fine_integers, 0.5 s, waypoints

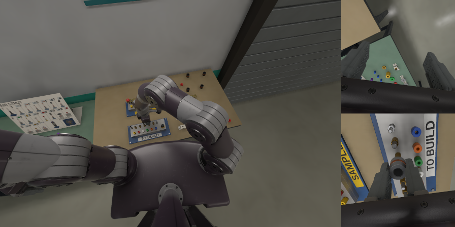R 354 119 107, 0 0 -100, -99 -14 0, 27. L 56 484 309, 0 -1 -100, -89 45 -1, 94. Base. Camera 4 -3 863, 46 -5 -89, -9 -100 0
35439,11850,10683,23738,-20530,-18,2684,5600,48436,30883,16422,-26758,134,9400,0,0,0

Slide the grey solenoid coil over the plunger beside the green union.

35407,11844,8538,23743,-20531,-26,0,5631,48395,30900,16424,-26761,132,9400,1,1,0
